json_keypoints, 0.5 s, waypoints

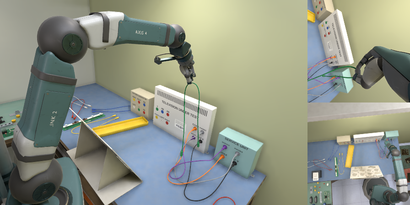R 631 189 446, 29 -26 -92, 69 72 1, 0, tips 18 38 107, 19 51 108, 7 45 62. Base. Camera 157 -439 720, 39 81 -43, 91 -41 5
{"arm": {"points": [595.8, 220.6, 556.5, 623.7, 181.6, 446.1, 637.6, 196.1, 446.3], "thumb": [17.6, 38.3, 107.1], "index": [19.1, 51.3, 108.4], "middle": [6.5, 45.4, 62.5]}, "base": [0.0, 0.0, 0.000]}

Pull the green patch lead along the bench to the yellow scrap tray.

{"arm": {"points": [587.7, 309.4, 518.7, 639.6, 270.9, 417.1, 648.9, 288.5, 417.1], "thumb": [18.6, 47.1, 102.2], "index": [21.0, 42.6, 103.4], "middle": [6.5, 44.6, 63.1]}}
